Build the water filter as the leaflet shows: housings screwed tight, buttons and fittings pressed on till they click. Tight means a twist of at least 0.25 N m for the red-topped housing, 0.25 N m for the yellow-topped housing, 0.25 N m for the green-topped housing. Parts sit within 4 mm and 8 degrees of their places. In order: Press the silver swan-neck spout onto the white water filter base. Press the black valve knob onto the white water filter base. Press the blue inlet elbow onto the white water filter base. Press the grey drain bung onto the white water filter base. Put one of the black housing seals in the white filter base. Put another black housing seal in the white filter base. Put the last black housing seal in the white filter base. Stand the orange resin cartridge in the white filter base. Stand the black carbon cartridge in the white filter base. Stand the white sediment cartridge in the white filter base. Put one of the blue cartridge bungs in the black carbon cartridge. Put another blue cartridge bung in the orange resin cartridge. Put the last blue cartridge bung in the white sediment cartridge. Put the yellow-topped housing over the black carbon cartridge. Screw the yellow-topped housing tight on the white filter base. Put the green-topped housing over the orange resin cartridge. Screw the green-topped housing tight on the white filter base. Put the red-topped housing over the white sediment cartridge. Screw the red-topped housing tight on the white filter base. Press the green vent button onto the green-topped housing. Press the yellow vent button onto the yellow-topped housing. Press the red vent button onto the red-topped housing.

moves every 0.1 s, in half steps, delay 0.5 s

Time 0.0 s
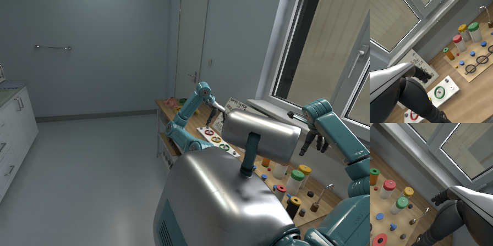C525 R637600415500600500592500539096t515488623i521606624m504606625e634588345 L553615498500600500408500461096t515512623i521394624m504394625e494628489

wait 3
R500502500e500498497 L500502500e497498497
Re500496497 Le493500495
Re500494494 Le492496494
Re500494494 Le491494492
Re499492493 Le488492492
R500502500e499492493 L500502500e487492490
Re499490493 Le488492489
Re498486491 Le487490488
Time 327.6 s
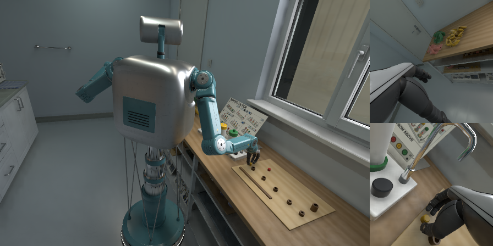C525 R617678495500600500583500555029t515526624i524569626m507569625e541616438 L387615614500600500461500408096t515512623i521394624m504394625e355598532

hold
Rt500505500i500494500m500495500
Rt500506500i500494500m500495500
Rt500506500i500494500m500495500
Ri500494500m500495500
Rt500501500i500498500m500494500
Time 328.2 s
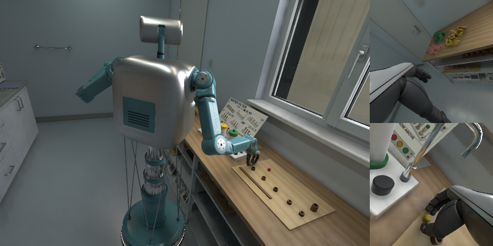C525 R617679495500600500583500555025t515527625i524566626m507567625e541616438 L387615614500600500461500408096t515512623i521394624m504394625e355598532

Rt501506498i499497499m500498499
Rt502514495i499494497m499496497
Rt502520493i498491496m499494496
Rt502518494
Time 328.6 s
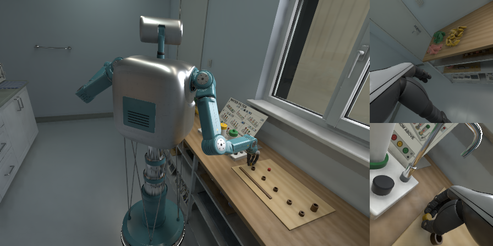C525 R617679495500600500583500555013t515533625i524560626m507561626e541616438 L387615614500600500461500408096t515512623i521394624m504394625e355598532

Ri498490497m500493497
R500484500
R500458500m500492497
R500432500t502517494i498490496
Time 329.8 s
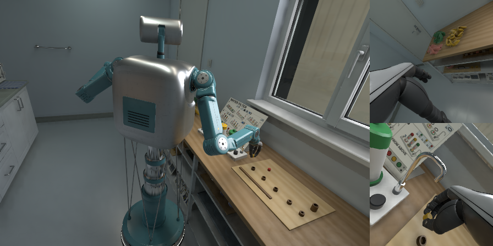C525 R617658495500600500583500555008t514536624i525558625m506559625e544612432 L387615614500600500461500408096t515512623i521394624m504394625e355598532

R469474550500480500500
R458490568502472499500i497489496
R450496583503466500500
R445498589503464500500
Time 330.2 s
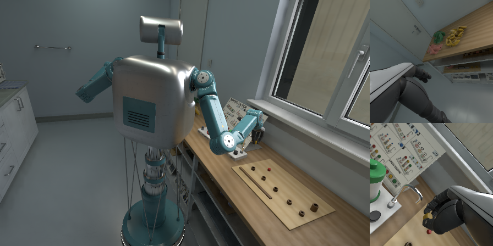C525 R615636498501600500581499559007t515536624i525558625m505559625e551607430 L387615614500600500461500408096t515512623i521394624m504394625e355598532

R445498592502462499500
R445500592503462497500
R443502591504462499500
R443504591503462500500
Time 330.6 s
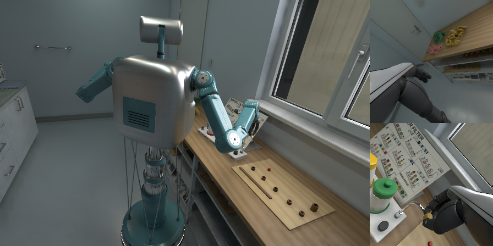C525 R608631510502600501570498572007t515536624i524558625m505559625e557607434 L387615614500600500461500408096t515512623i521394624m504394625e355598532

R445504592503462500500
R445508589504464502500e527512569
R448512584504468502500
R459520566503474500500
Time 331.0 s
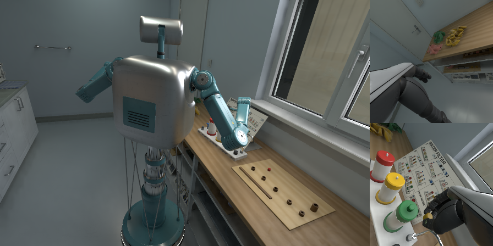C525 R596631530503600502547497588008t515536624i524558625m505559625e566607443 L387615614500600500461500408096t515512623i521394624m504394625e355598532

R475528542503482500500
R487526522
R494514508t502517494
hold
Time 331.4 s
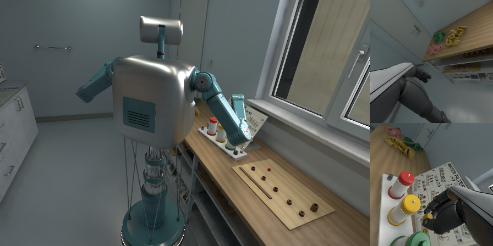C525 R584632549501600504522496597008t515536624i524558625m505559625e573609457 L387615614500600500461500408096t515512623i521394624m504394625e355598532

hold
R502500499
hold
hold
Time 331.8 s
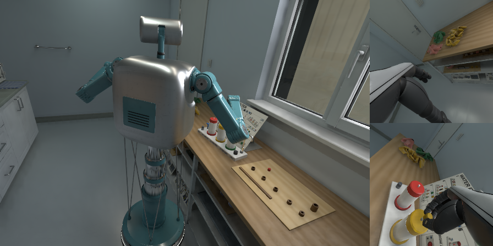C525 R579637557501600505512495599008t515536624i524558625m505559625e572611462 L387615614500600500461500408096t515512623i521394624m504394625e355598532

hold
R503500500
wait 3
R500502500
R497506500501498502500
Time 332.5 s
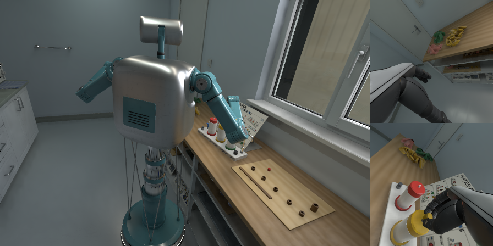C525 R579637557501600506512494599008t514536624i524558625m505559625e572611462 L387615614500600500461500408096t515512623i521394624m504394625e355598532

R497508500
R500510500501500502500
R500512500
R500512500
R500512500
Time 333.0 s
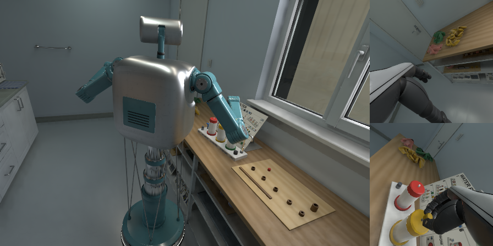C525 R579638557500600506511494599008t514536624i524558625m505559625e572611461 L387615614500600500461500408096t515512623i521394624m504394625e355598532

R500512500
R500512500
R500514500
hold
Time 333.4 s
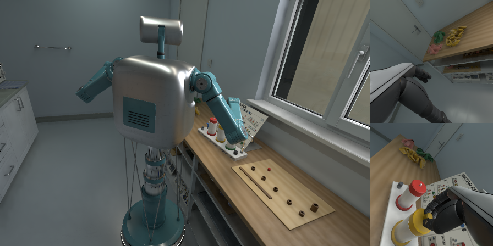C525 R579640557500600506511494599008t514536624i524558625m505559625e571611461 L387615614500600500461500408096t515512623i521394624m504394625e355598532

Rt501517494i498488495m501493497
R500510500
R500506500
R500502500
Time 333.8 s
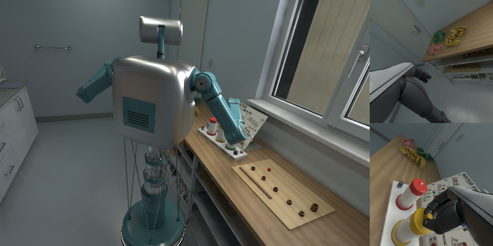C525 R579641557500600507511493599008t514536624i524558625m505559625e571612460 L387615613500600500461500408096t515512623i521394624m504394625e355598532

R500500500
hold
hold
R500502500t504517494
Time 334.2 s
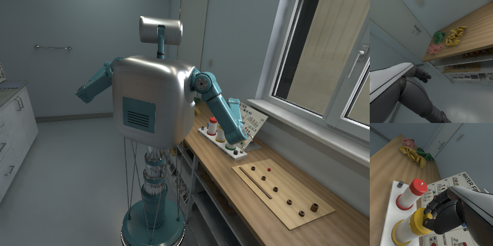C525 R579641557500600506511494599007t514536624i525557625m507559625e571612461 L387615614500600500461500408096t515512623i521394624m504394625e355598532

R500506500
R500510500
R499516498
R499518498t505518494m499491496
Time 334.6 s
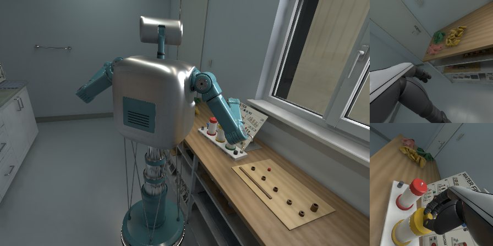C525 R579641557500600506511494599007t512536624i525557625m507560625e571612461 L387615614500600500461500408096t515512623i521394624m504394625e355598532

hold
R500516500i497491497
R500512500
R500508500
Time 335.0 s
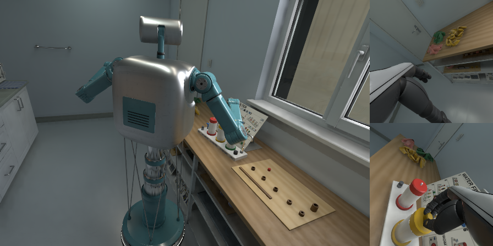C525 R579641557500600507511493599007t513536624i525557625m507560625e571612461 L387615614500600500461500408096t515512623i521394624m504394625e355598532

hold
hold
R499504498t503516494i498491497m499492497
R500502500t501507498i499496499m500497499
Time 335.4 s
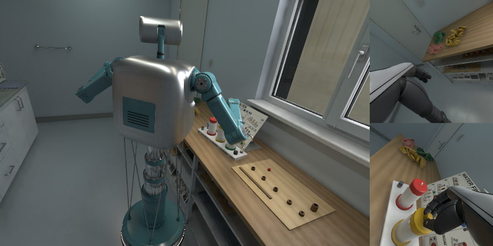C525 R579641557500600507511493599007t513536624i524558625m506560625e571612461 L387615614500600500461500408096t515512623i521394624m504394625e355598532

R500502500498502501500t500499500i500500499m501500500
Rt500499500i500501500m500501500
R500498500t500498500i500502500m500502500
R500496500t500498500i500502500m500502500
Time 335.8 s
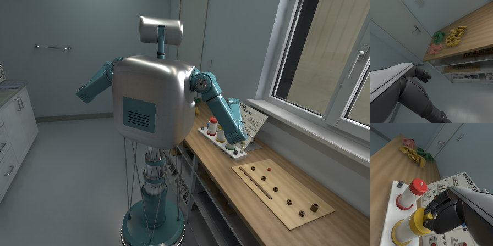C525 R579641557500600506511494599008t513536624i524558625m506560625e571612461 L387615614500600500461500408096t515512623i521394624m504394625e355598532

Rt500497500i500503500m500503500
hold
Ri500502500
Rt502499500m500499500
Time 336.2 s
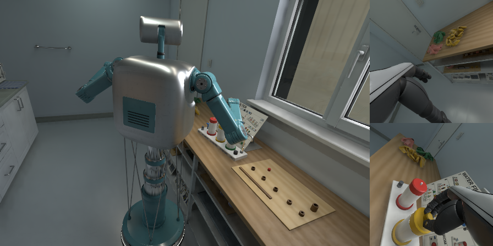C525 R579641557499600506512494599012t513534624i524560626m506562625e571612461 L387615614500600500461500408096t515512623i521394624m504394625e355598532

Rm500499500
Rt502499501
hold
R498500501i499501500
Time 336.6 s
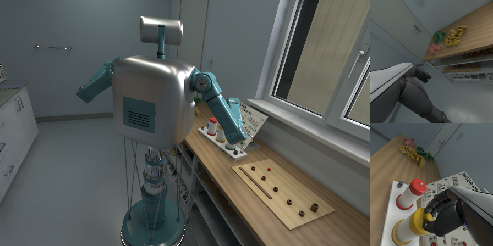C525 R579641557499600506512494599017t513531624i524563625m506564625e571611461 L387615614500600500461500408096t515512623i521394624m504394625e355598532

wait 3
Rt500506500i500495500m500495500
hold
Rt500506500i500495500m500495500
Rt500501500i500494500m500500499
Rt501509497i500497499m500496498
Rt502516494i499494497m500492496
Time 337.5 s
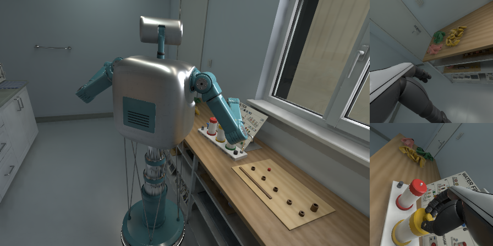C525 R579641557499600506512494599018t515530625i523564625m506563625e571611461 L387615614500600500461500408096t515512623i521394624m504394625e355598532

R500504500t502517494
R500508500t502514495m499492497
R499510498
R499514498t502515495i498493498m499491497
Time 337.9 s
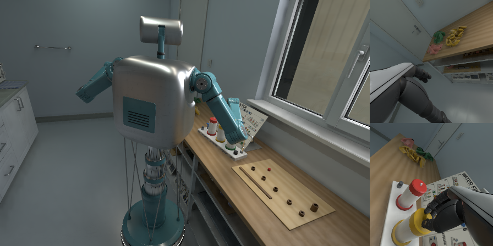C525 R579641557499600506512494599012t515533625i524559626m506561626e571611461 L387615614500600500461500408096t515512623i521394624m504394625e355598532

Rt502517494i498492497m500491496
Rt502519493i498491497m500490496
R500510500
R500504500
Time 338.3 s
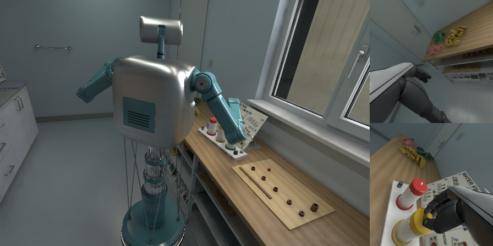C525 R579641557500600506512494599008t515536624i524559625m506560625e571612461 L387615614500600500461500408096t515512623i521394624m504394625e355598532

R500500500
hold
Rt502516494i499492497m499491496
Rt501513496i499494498m499492497
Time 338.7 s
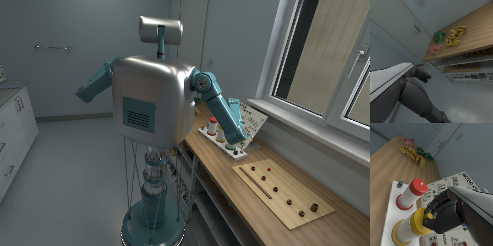C525 R579641557500600506512494599008t515536624i524559625m507560625e571612461 L387615614500600500461500408096t515512623i521394624m504394625e355598532

R500500500
Rt501510497i499495499m500494498
Rt500504499i500498500m500498499
Rt500500499i500501500m500501500
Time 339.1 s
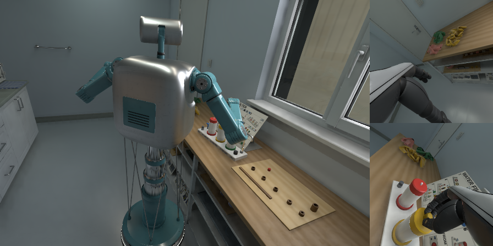C525 R579641557499600506512494599008t515536624i524559625m507560625e571612461 L387615614500600500461500408096t515512623i521394624m504394625e355598532

Rt500499500m500501500
R500500500t500499500i500502500m500502500
R500492500t500498500i500502500m500502500
R500484500t500497500i500504500m500504500
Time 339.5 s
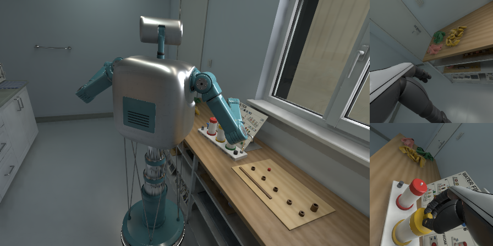C525 R579641557499600506512494599009t515536624i524559625m506560626e571612461 L387615614500600500461500408096t515512623i521394624m504394625e355598532

R501480504494500500500
R502478506489500499500t500497500i500501500m500501500
R502486506
Ri499500500
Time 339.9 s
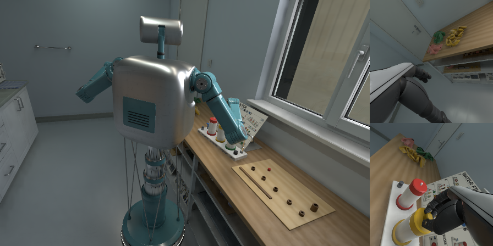C525 R579641557499600506512494599013t515534624i524561625m506562626e572611461 L387615614500600500461500408096t515512623i521394624m504394625e355598532

Ri500501500
hold
R500500500t500502500i500498500m500497500
Rt500505500i500495500m500494500
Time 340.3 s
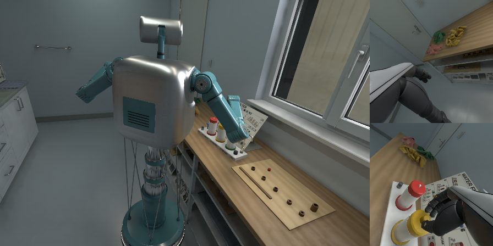C525 R579637558500600501512499599019t515530624i524564625m506565626e574610465 L387615614500600500461500408096t515512623i521394624m504394625e355598532

hold
Rt500504500i500495500m500494500
Rt500504500i500495500m500494500
Rt500504500i500495500m500494500
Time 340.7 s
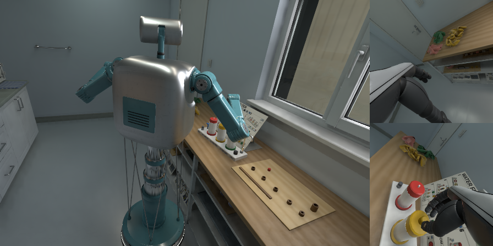C525 R579637558500600501512499599019t515530624i524564625m506564626e574610465 L387615614500600500461500408096t515512623i521394624m504394625e355598532

Rt500504500i500494500m500494499
Rt500504500i500494500
Rt500504500
R500502500t500504500
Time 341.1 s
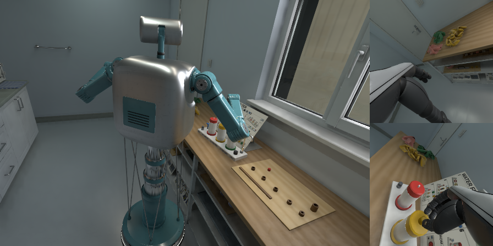C525 R579637558500600501512499599007t515535624i524558626m506556626e574610465 L387615614500600500461500408096t515512623i521394624m504394625e355598532

R499506498t501508497i498495498m500496498
R499508498t502520491i497490495m499490495
R500510500t504531484i495484492m499485491
R500512500t504531483i495484492m499485491
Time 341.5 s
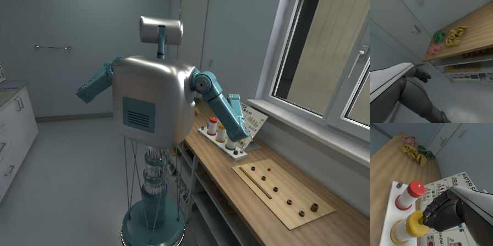C525 R579637558500600501512499599000t515540624i524551626m506551625e574610465 L387615614500600500461500408096t515512623i521394624m504394625e355598532

R500516500t504525488i496487495m500489494
R501520502t503520491i496489496m500492496
R501522502t502515494i496493497m500495497
R503522503497500500500t502509496i497497498m501497498
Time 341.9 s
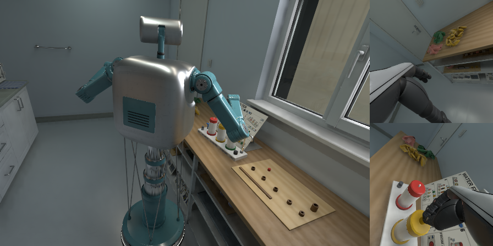C525 R579638558500600501512499599000t515543623i524549625m505548624e574610465 L387615614500600500461500408096t515512623i521394624m504394625e355598532

R503522503t502505498i499498499m501499499
Rt502504499i500499500m501500500
hold
hold
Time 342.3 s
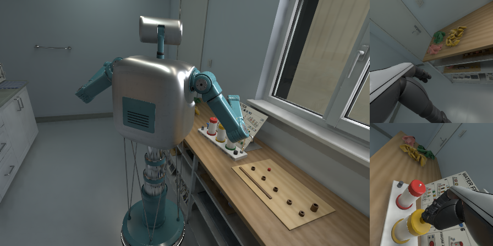C525 R579638557500600502512498599000t514544623i523547625m505547624e574610464 L387615613500600500461500408096t515512623i521394624m504394625e355598532

R503510500t501505499i499500500
R503500500t501498500i501506501m500506502
R506484498t501488500i501515501m501514501
R511468488500502500500t500483501i501518501m501519502
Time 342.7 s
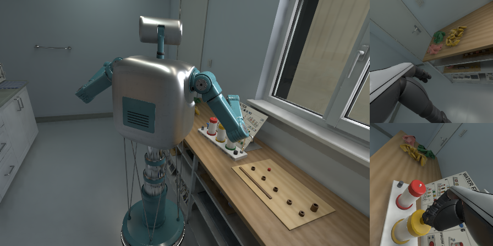C525 R579638558500600501512499599000t514542624i524547625m506547624e574610465 L387615613500600500461500408096t515512623i521394624m504394625e355598532

R526462469500508500500i500516500m500516500
R545468448500514500500t500492500i499510499m499509500e505482456
R561476432500518500500e497482442
R568482423500520500500e494480434
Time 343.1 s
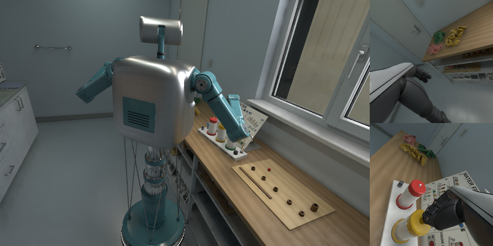C525 R580637558500600500512500599000t515540624i524552626m506553625e575610465 L387615614500600500461500408096t515512623i521394624m504394625e355598532

R571484420500522500500i500501500e488482437
R573486419500522500500e483486443
R573488419497522500500e480490452
R573492419497522500500
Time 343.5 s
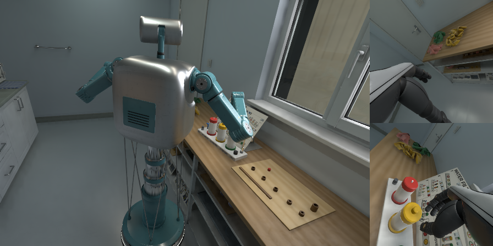C525 R588630548500600500521500598028t515526624i524568625m506569625e576606456 L387615614500600500461500408096t515512623i521394624m504394625e355598532

R573506419497524500500
R571524420499522498500
R567540424499522498500
R564548427499520498500
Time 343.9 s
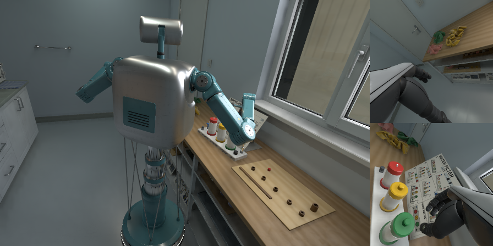C525 R604627530500600501536499593028t515525624i524569625m506569625e572603444 L387615614500600500461500408096t515512623i521394624m504394625e355598532

R564552427499520498500
R564554427500520500500
R562556428498520501500
R559560431497518500500
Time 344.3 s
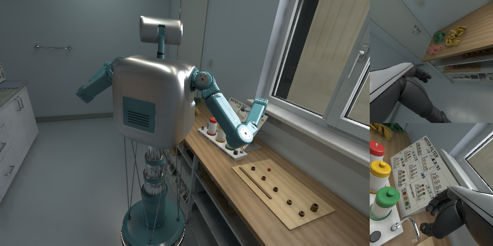C525 R619631513500600500551500586028t515525624i524569625m506569625e566603437 L387615614500600500461500408096t515512623i521394624m504394625e355598532

R556568439499516498500
R548578448499514498500
R536588462499512498500
R523590475499508498500
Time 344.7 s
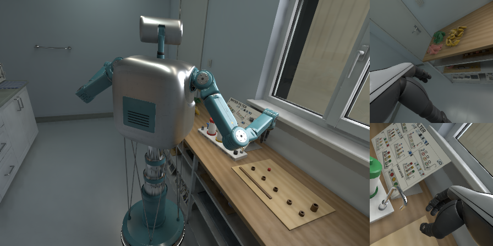C525 R632642497499600500563500577028t515525624i524569625m506569625e562604435 L387615614500600500461500408096t515512623i521394624m504394625e355598532

R511578488
R503562495
R502534499
R501512502
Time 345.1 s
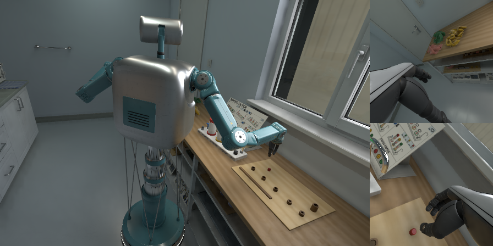C525 R642659486499600500571501570028t515525624i524569625m506569625e563606438 L387615614500600500461500408096t515512623i521394624m504394625e355598532

hold
hold
R497516500502502499500
R497534500
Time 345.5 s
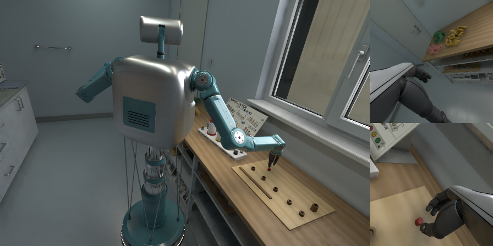C525 R644672484499600499572501569028t515525624i524569625m506569625e563609442 L387615614500600500461500408096t515512623i521394624m504394625e355598532

R497536500
R498526501
R498514501
hold
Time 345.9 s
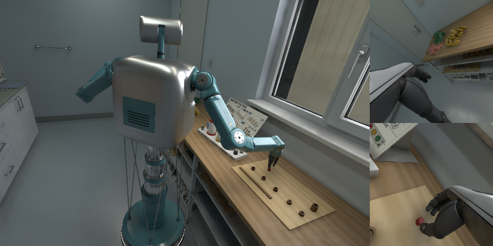C525 R644673484500600500572500569028t515525624i524569625m506569625e563610443 L387615614500600500461500408096t515512623i521394624m504394625e355598532

hold
Rt500502500i500497500m500498500
Rt500504500i500495500m500496500
Rm500496500
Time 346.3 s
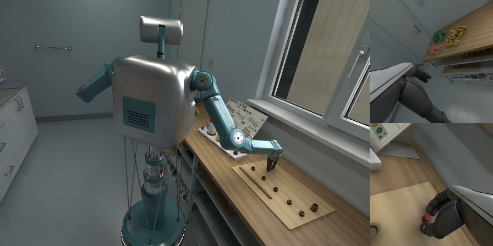C525 R644679484500600500573500569028t515525624i524569625m506569625e562611445 L387615614500600500461500408096t515512623i521394624m504394625e355598532

Rt500504500i500495500m500496500
Rt500503500i500495500m500496500
Rt500503500i500495500m500496500
Rt500503500i500495500m500496500
Rt499503500i500495500m500496500
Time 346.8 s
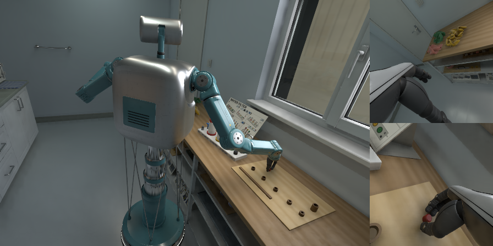C525 R644679484500600500573500569022t515528624i524565625m506566625e562611445 L387615614500600500461500408096t515512623i521394624m504394625e355598532

Rt500499500i500498500m500495500
Rt500503499i500498499m500499499
R500496500t501511497i499495498m500497498
R500476500t501516495i499494497m500496497
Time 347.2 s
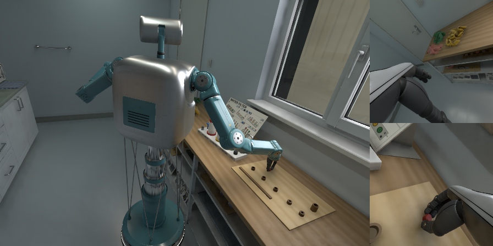C525 R644679484500600500573500569014t516531624i524559626m506561625e562611445 L387615614500600500461500408096t515512623i521394624m504394625e355598532

R498450501t501512496i499495498m500496498
R495426504t501512496i499494498m500495498
R492412509
R486404517t501513496i498492497m500493497
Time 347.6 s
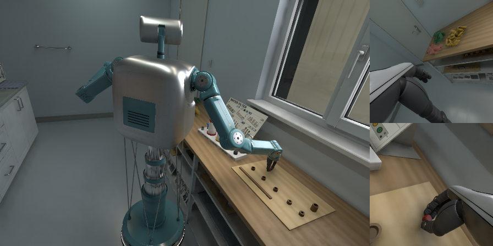C525 R644679484500600500573500569011t516532624i524557625m506559625e562611445 L387615614500600500461500408096t515512623i521394624m504394625e355598532

R478402527t501515495
R469408537503498500500t501517494i498491496m499492496e497494487
R459416548503496500500i498491497
R451428560t502517494
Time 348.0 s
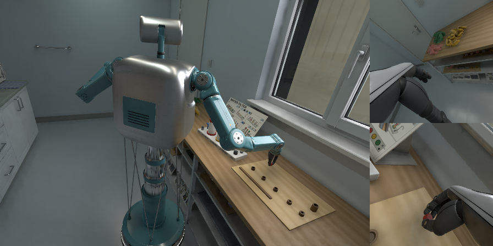C525 R643664485500600500573500569009t516534623i524557625m506559625e561608439 L387615614500600500461500408096t515512623i521394624m504394625e355598532

R447438567500496500500i498492497m500492497
R442452574
R437462577502496499500
R436468582502494499500
